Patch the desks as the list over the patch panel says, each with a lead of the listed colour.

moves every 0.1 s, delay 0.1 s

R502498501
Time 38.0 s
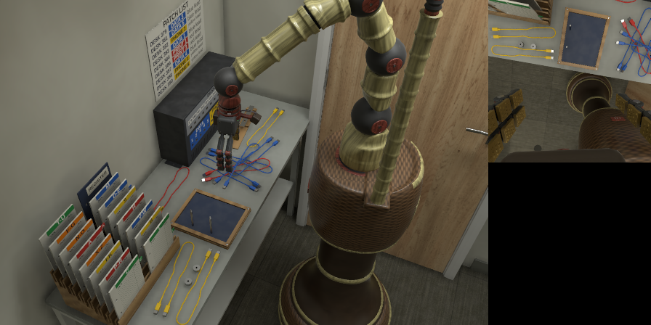C545 R489767525501600500521500598132e576645549

R502500501
R501504501e496507499
R501510501e496513499
R502515501e497518499
R501518501e497520499
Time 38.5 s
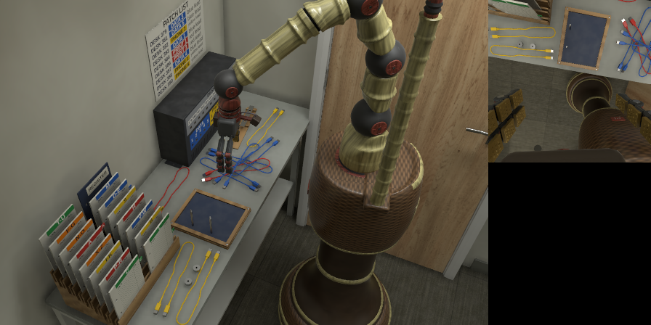C545 R489770526501600500521500598132e576648549

R502523501e495522499
R502523501e495522499
R501521500e496522499
R501519500e497522499
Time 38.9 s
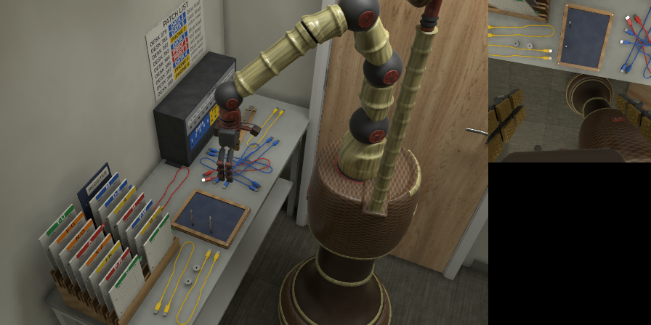C545 R489780526501600500521500598132e575657549

R502519501e497522499
R502519501e497521499
R501517501e497521499
R501518501e497521499
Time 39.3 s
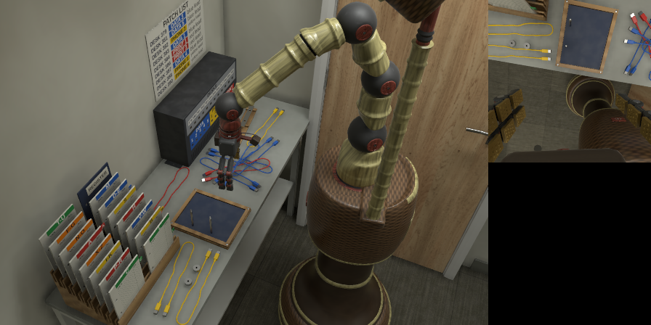C545 R489790525501600500521500598132e575666549

R501519501e496521499
R502518501e497521499
R501518501e497521499
R501518501e497521499
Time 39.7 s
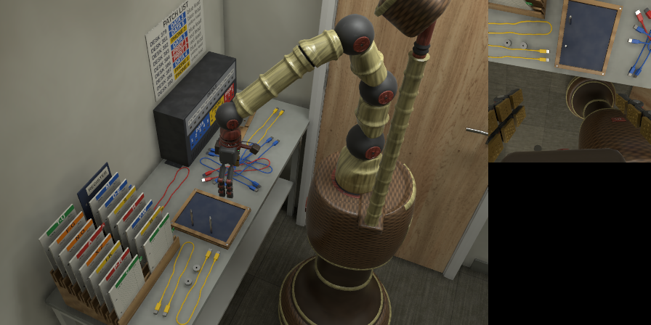C545 R489799525501600500521500598132e575675549

R501518501e497521499
R502518501e497521499
R502518501e497521499
R501518501e497521499
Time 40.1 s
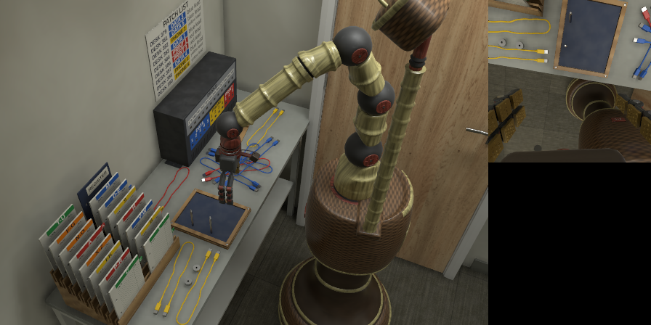C545 R489807526501600500521500598132e575684549

R501518501e497521499
R501516501e498520499
R502512500e500519500
R502506500e499513500
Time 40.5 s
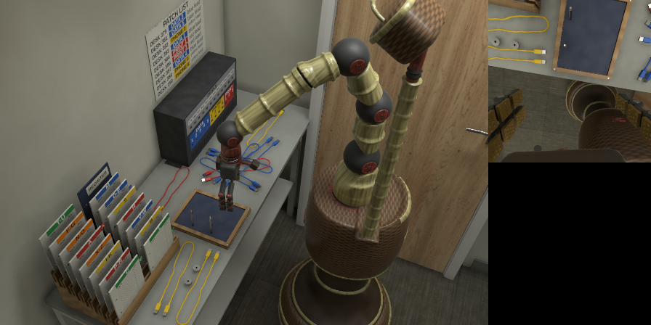C545 R489815526501600500521500598132e576693549

R501501501
R500499501
hold
hold
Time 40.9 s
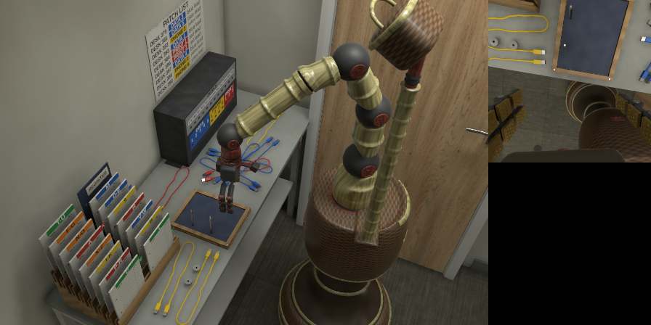C545 R489818526501600500521500598132e576696549

hold
R504500508
R505501516500501500500
R508504529500502501500
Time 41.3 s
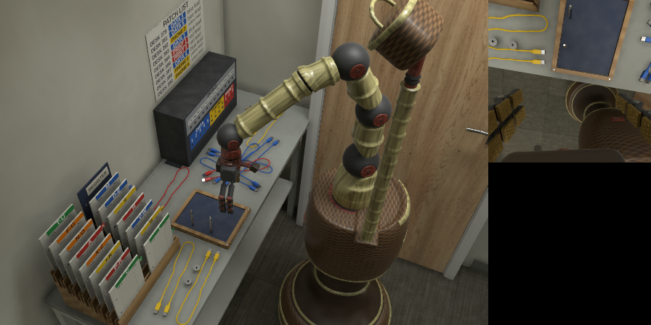C545 R489818527501600500521500598132e577696550

R511506541500503501500
R514508549500503501500
R514509553501503500500
R514509555501504500500
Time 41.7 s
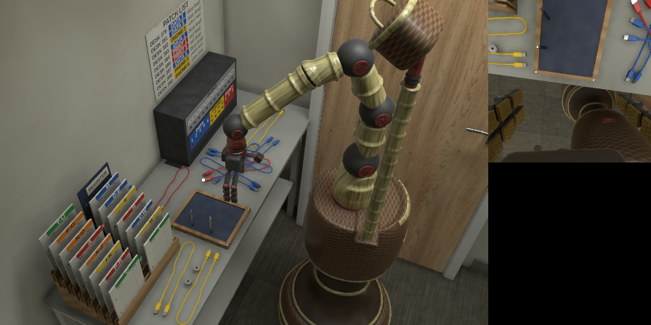C545 R493821543500600499525501597132e581695554

R514509555501504501500
R515509556502503501500
R515509556502503500500
R514509555502504500500
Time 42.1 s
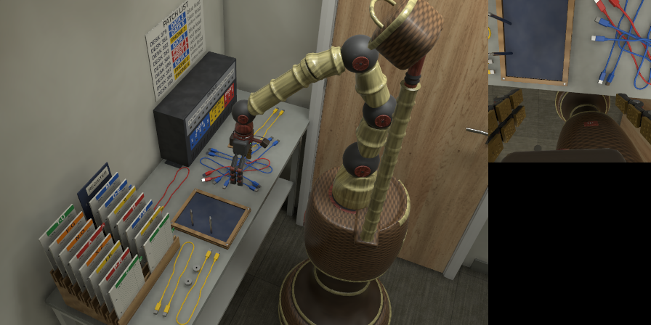C545 R498826566499600499530501595132e584695558

R514509555502504501500
R515509556502503501500
R515509556502503500500
R514509556502503500500
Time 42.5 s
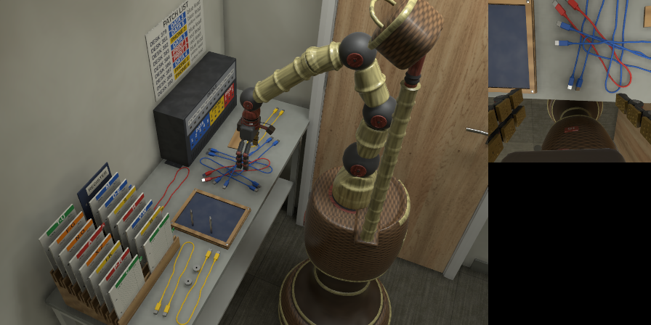C545 R504830590498600499535501594132e583695563

R514509555502504500500
R513509551502504500500
R512507545502503500500
R509505533
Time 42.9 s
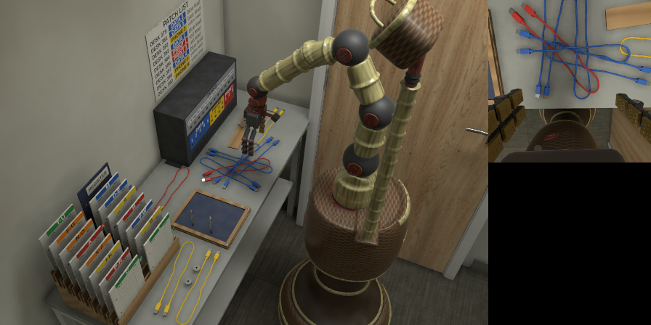C545 R509835614497600500540501592132e579697571

R506503520502501500500
R503500509
hold
hold
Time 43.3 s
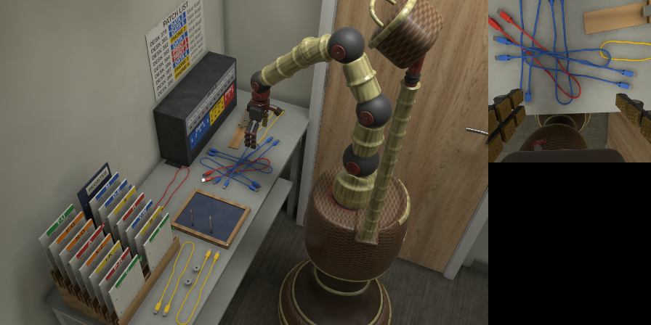C545 R512837624497600501542501591132e578699575

hold
hold
hold
hold
R501497499
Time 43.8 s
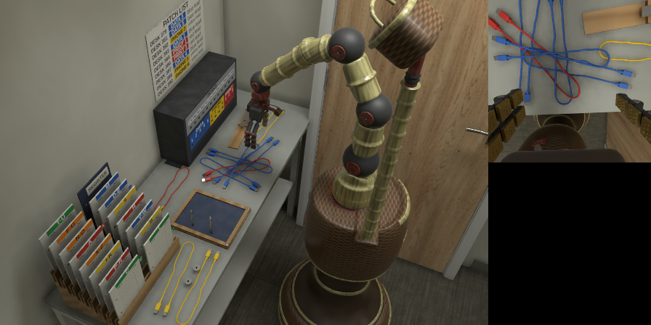C545 R512836624497600501542500591132e578699575

hold
hold
hold
R503499507500504501460
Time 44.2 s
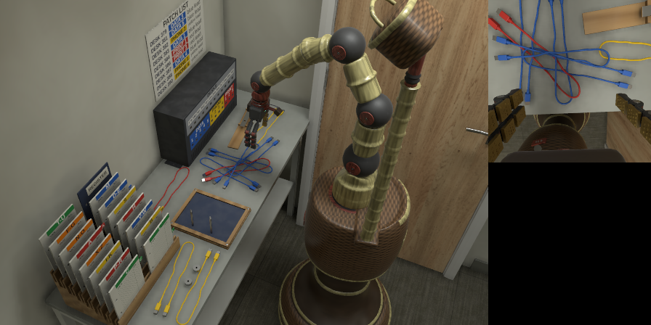C545 R512836624497600501542500591132e578698575

R506500515500509501460
R510500528501515502460
R513500540502521503500
R515500548503525503500
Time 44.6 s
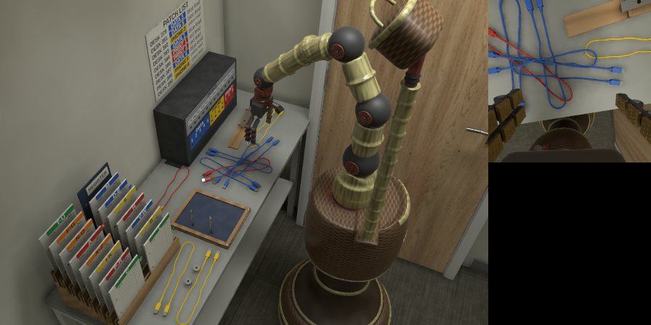C545 R515836633495600503557501582132e578699577

R516501553503528502460
R516501554504529502460
R516501554505529502460
R516500554505529502460
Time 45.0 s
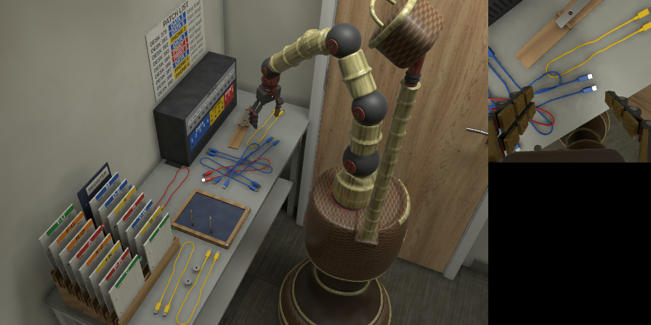C545 R520838653494600507583501556108e577701586

R516500554505529501460
R516500554505529500460
R515500554505530500460
R514500554506530500460
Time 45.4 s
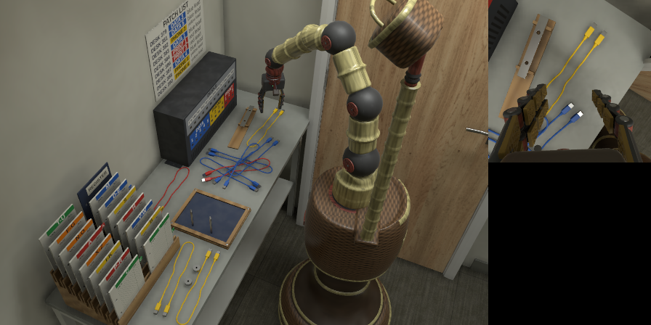C545 R528839680498599516600500509066e575706597

R514500553506529500462
R514499550505527499500
R512499544505524499500
R508499532504517499500
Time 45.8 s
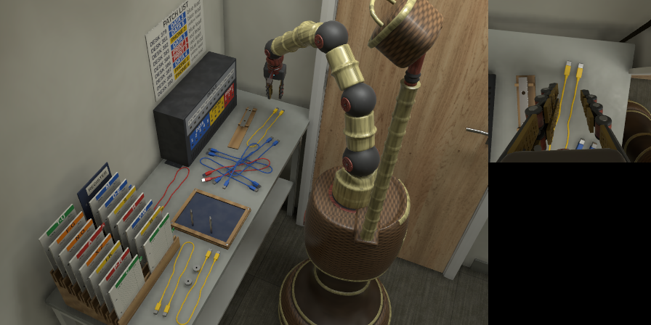C545 R534840703507598520594500467030e572713610

R505498519503511499500
R503497508
hold
hold
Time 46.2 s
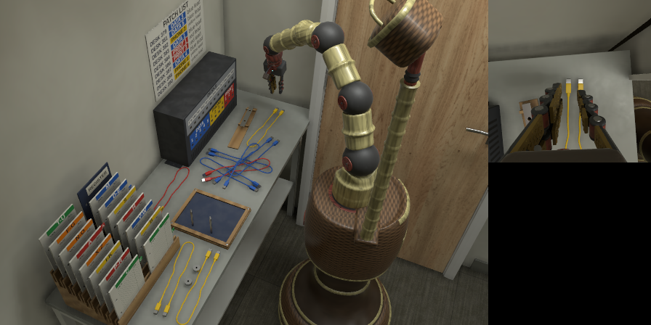C545 R535840711511597522589500454024e570717616

hold
R499505499500501500500
R498513498
R497525497500502500500
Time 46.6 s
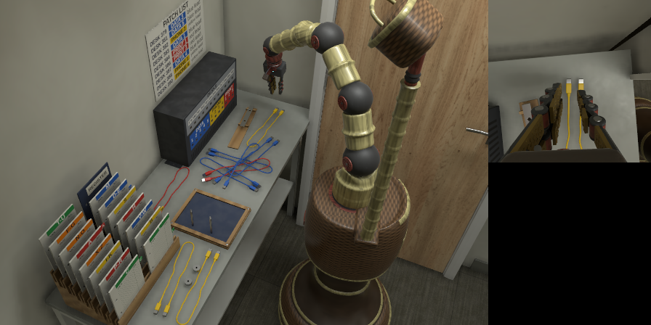C545 R535842710512597522589500454024e570718617

R496533496501503500500
R496538496500503500500
R496537496500502500500
R498532498
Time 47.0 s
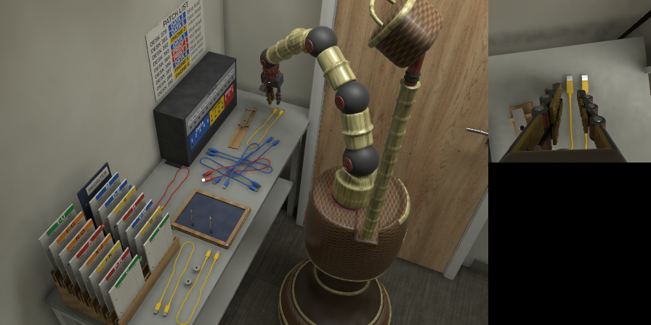C545 R533857710513597521587499450024e566724621

R500527498501501501500
R501519498
R501513498
R500507499
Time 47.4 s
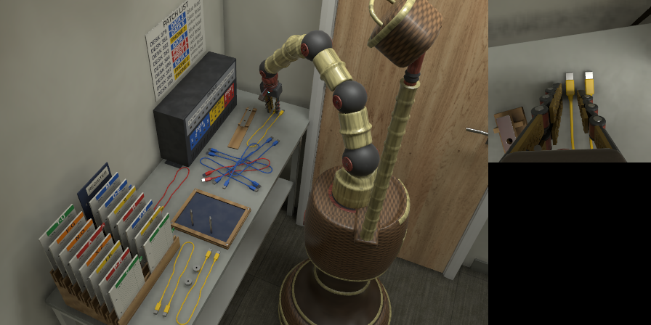C545 R533869709513597522586500449024e563730626

R500503499
R501502499
hold
hold
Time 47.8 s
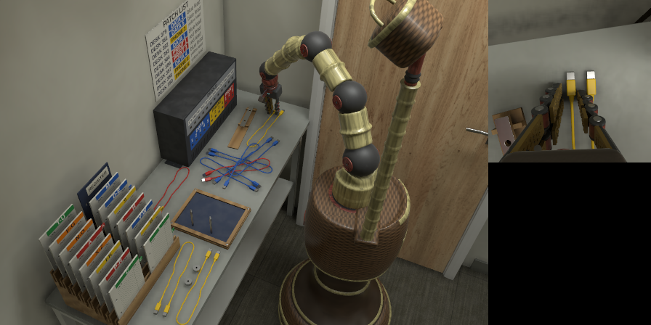C545 R532870709512597522586501449023e563732626

R502501498500500499476
hold
hold
hold
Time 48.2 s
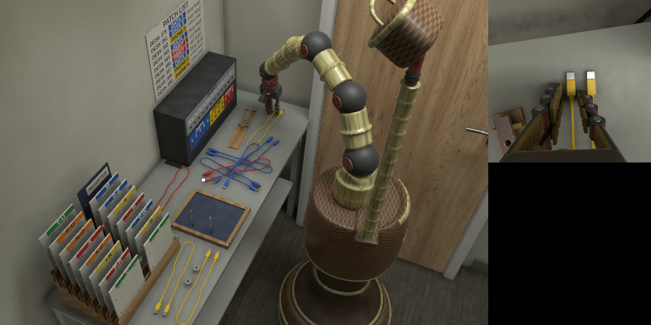C545 R532870709512597522586501449024e563732626

hold
hold
R502501498
R502501498499500500500
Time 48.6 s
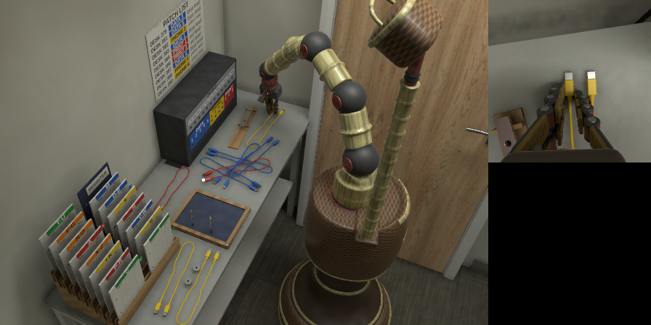C545 R532870709512597522586501449013e563732626

hold
hold
hold
hold
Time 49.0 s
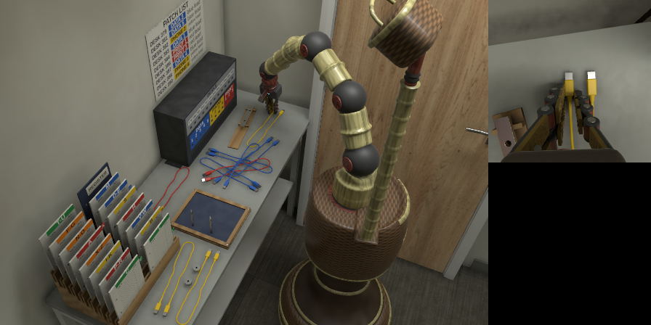C545 R532870709512597522586500449013e563732627

R502494498
R502487497500499500500
R497475495500494500500
R491468491500488500500
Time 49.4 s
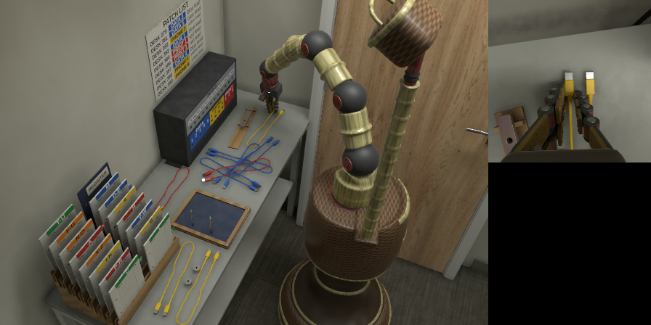C545 R533867709512597522587500451012e563730626

R482467485500478500500
R475471480500469500500
R470475476500462499500
R468478474499458499500
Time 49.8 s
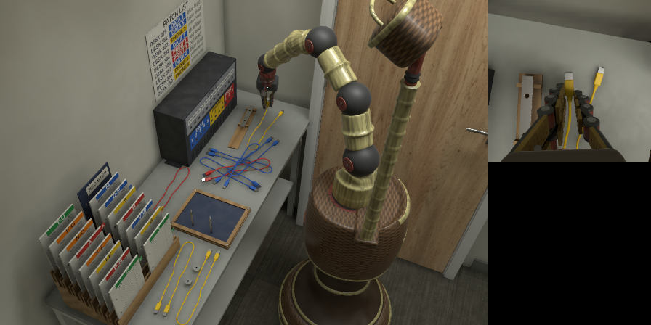C545 R523854702503597525599500487012e565721617

R467479474499456500500
R467479475499456501500
R467479474499457500500
R466480475499458500500
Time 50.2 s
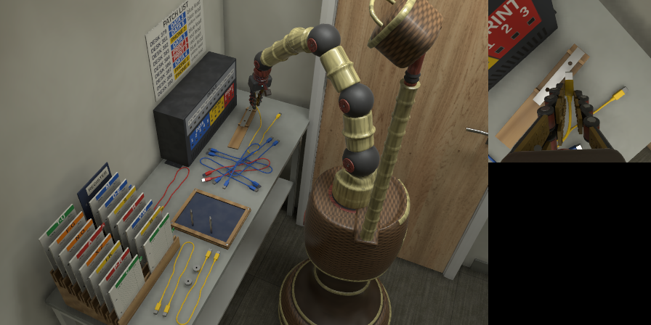C545 R509846691488597522586500550012e566715609

R466486480499462500500
R466494486499468500500
R469506495499478501500
R473514502500488501500
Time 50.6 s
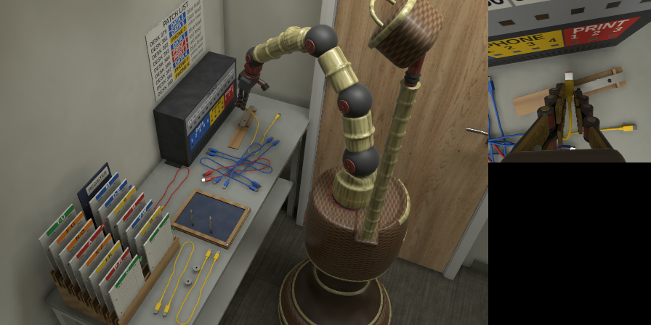C545 R494842684480597512549500587012e563714607

R480514504
R488509503
R496503501500500501500
hold
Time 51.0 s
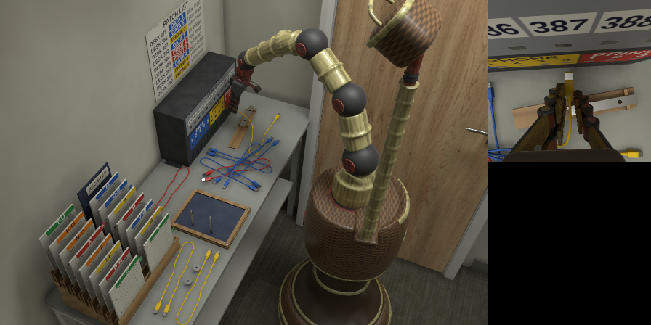C545 R486848685478597510543500590012e557720611

hold
hold
R496499501500499500500
R492498502500498500500
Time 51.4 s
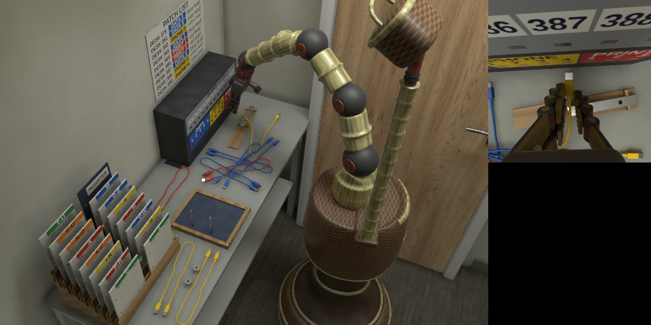C545 R486848685478597510543501590012e557720612

R493498502
R495498501
R497498501
R496497501
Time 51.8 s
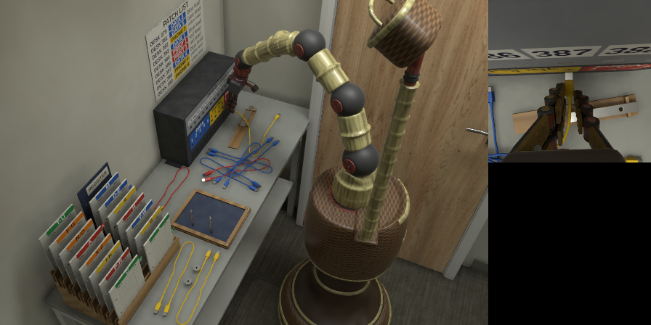C545 R483848687478597509542501591012e555722613

R495498502
R494498503
R494497503501500501500
R493497503
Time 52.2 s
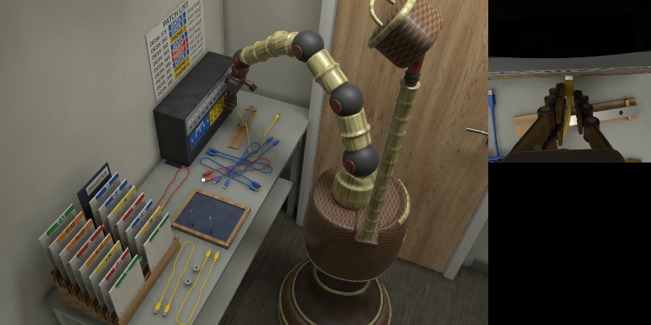C545 R481848687478597509541501591012e554723614

R491496504
R490496505
hold
hold
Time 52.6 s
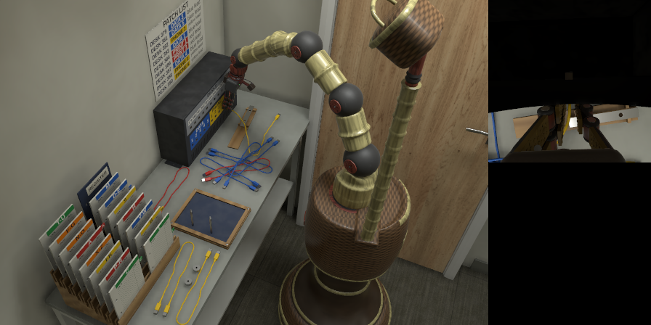C545 R480848688479597508541501591012e552725615

R496497502
R498498501
R499498500
R500498500
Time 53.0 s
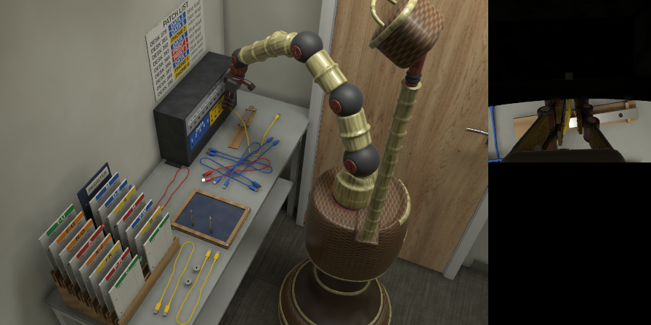C545 R480848688478597509541501591012e552724615

hold
hold
R500498500501501501511
hold
hold
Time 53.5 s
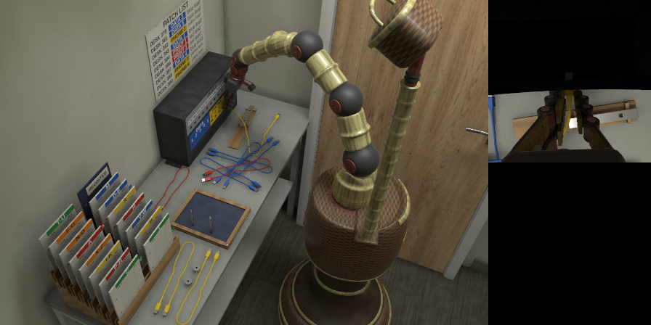C545 R480848688478597509541501591012e553724614

hold
hold
hold
R501497498500500500500
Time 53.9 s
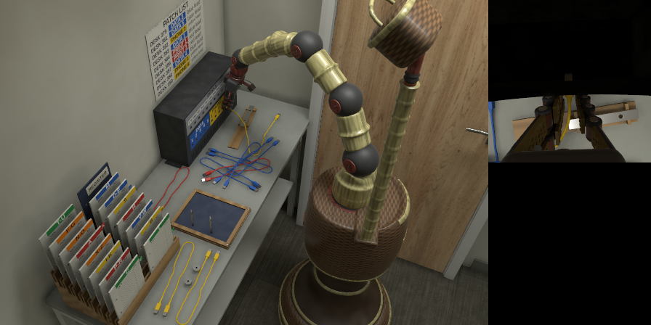C545 R479848688477597510542501591021e553724614

R501497498
R502495498
R504490497
R508482494500499500500
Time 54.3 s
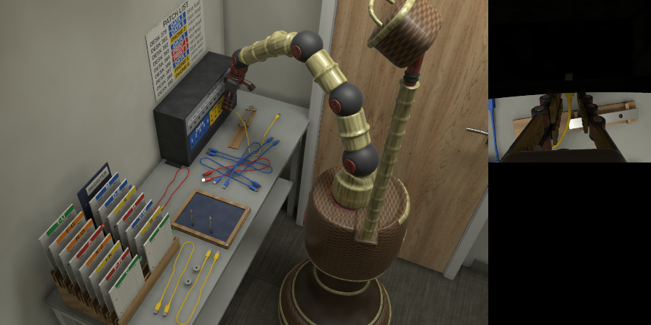C545 R479847688478597510542501591024e553723614

R513475488500497500500
R515474479500493500500
R512479469500487500500
R507487460500482499500
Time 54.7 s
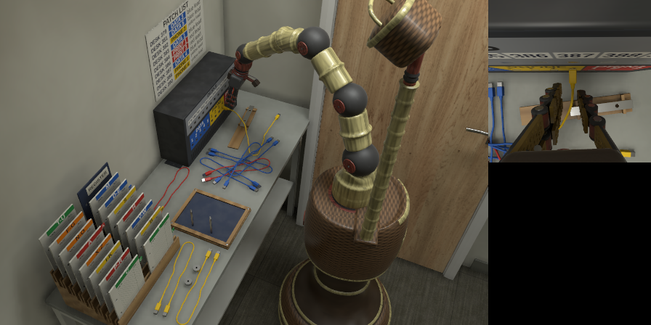C545 R484839683477597509537501593024e559716608

R501494453500477498500
R498498449499474498500
R497499448499473499500
R498499449500473499500
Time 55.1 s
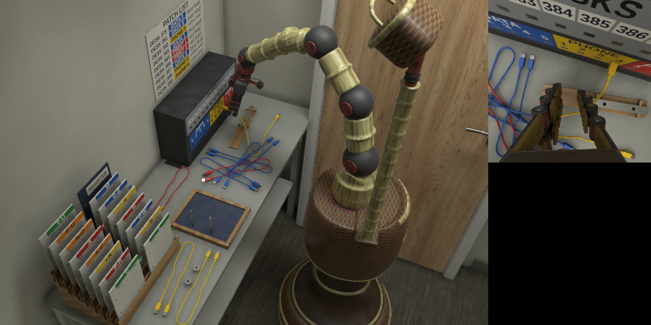C545 R485836664477597501505500600024e562711599

R499500448500473499500
R498501448499473499500
R497503448499473499500
R497503449500473499500
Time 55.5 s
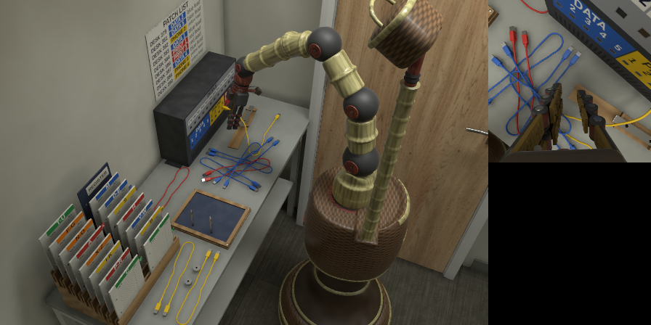C545 R484836645479598494469499595024e564707590

R497503449500473499500
R497502448500474500500
R498503448500474500500
R498503451500474499500
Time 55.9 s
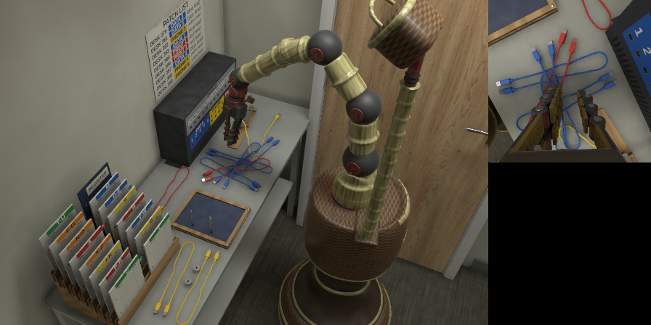C545 R483838619485598486430499572024e563706583

R498503455499476499500
R498502463499481500500
R499500475500488500500
R500499487500493500500
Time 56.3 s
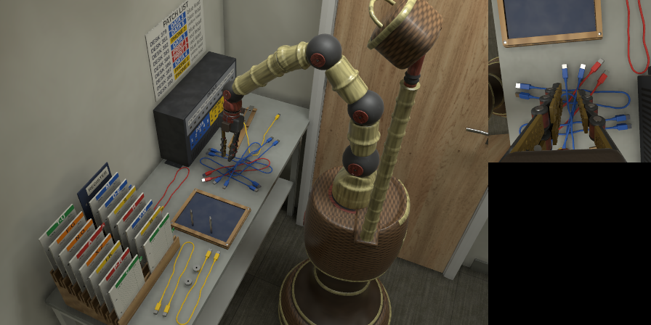C545 R482840600492598482410500543024e561705576

hold
hold
hold
hold
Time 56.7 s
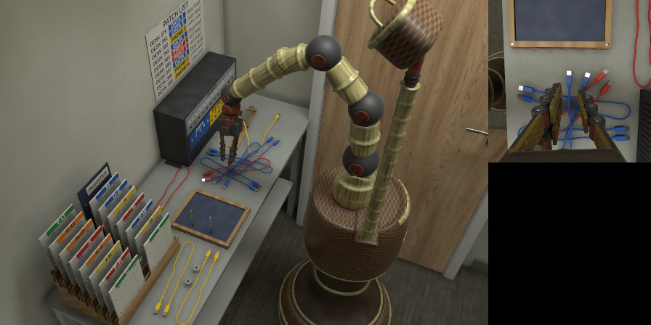C545 R482840597493598482407500537024e561705575

hold
R501505499
R501513499500501500500
R501524498499502501500
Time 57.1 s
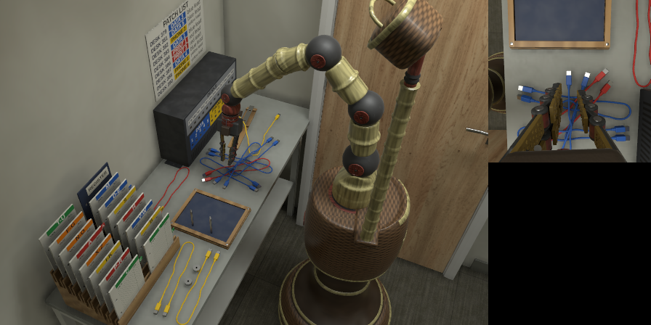C545 R482841597493598482407500538024e561706576

R501533497499502501500
R502538497500502500500
R501536498
R501532499500501501500
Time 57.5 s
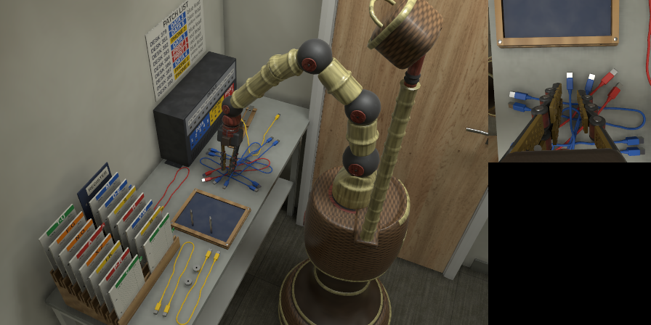C545 R482855596492598481408500540024e554711579

R501527500
R502520500
R501514500
R501509500
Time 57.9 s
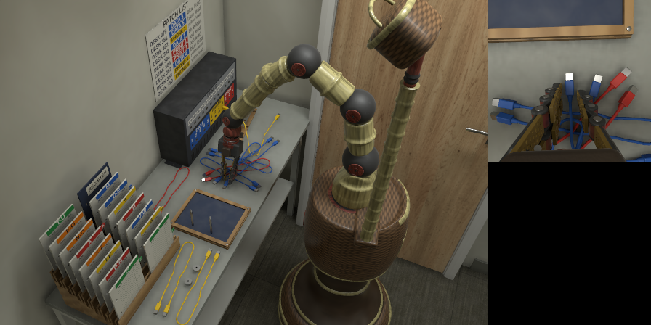C545 R482868595492598481409500541024e547717582

R501504500
R501502500
hold
hold
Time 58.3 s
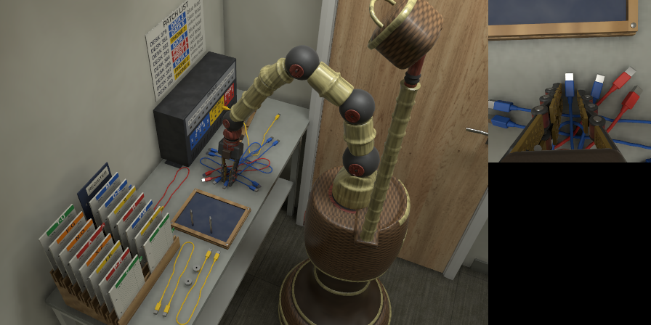C545 R482870595492598481409500541024e546718582

R501499501
R501498501
R501499501
R502501501
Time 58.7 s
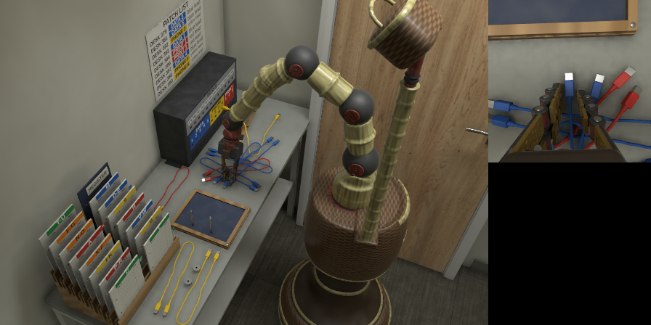C545 R482870595492598481409500541024e546718582

R502502501
hold
hold
R501502501501500500476
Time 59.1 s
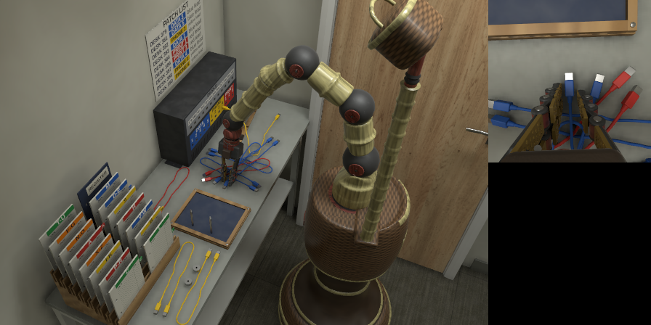C545 R482870595491598481409500541024e546719582

hold
hold
hold
hold
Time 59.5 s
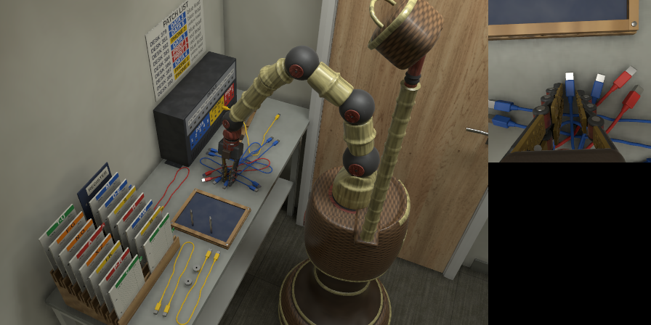C545 R482870595492598482409501542018e546719582

R500501501
R500501501500500501500
hold
hold
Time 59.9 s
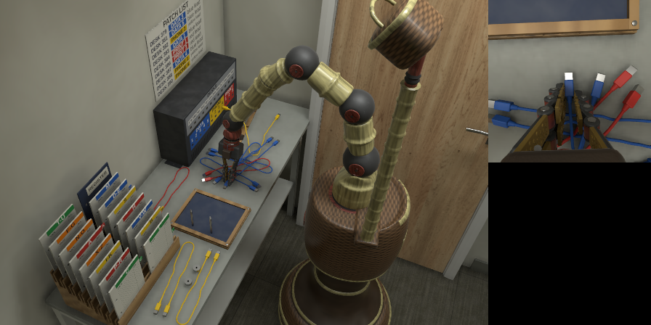C545 R482870595492598481409501542013e546719582

hold
hold
hold
R500494501
R500486502500500501500
